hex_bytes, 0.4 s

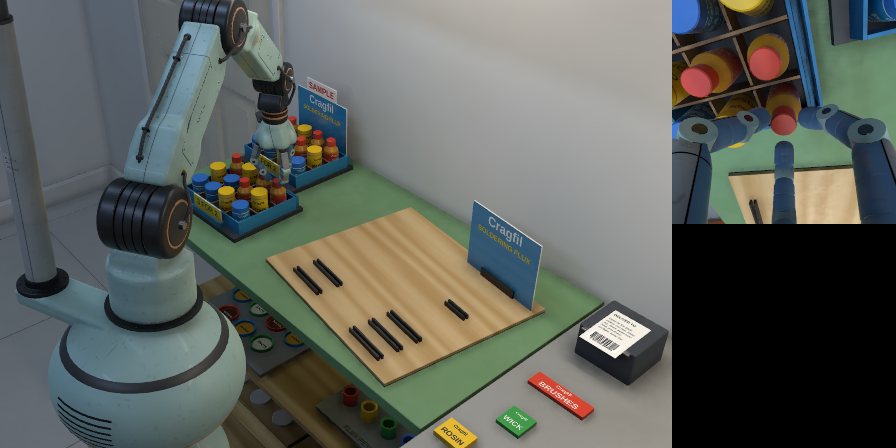R -140 960 1657, -1 100 2, 100 1 -5, 28, tips 0 -22 146, 19 11 147, -19 11 146. Base. Camera 1064, 0 55 83, 100 0 0

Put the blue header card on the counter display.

75297F4517FC7EE783E478008187F37D27E17E78287E77E7800800800
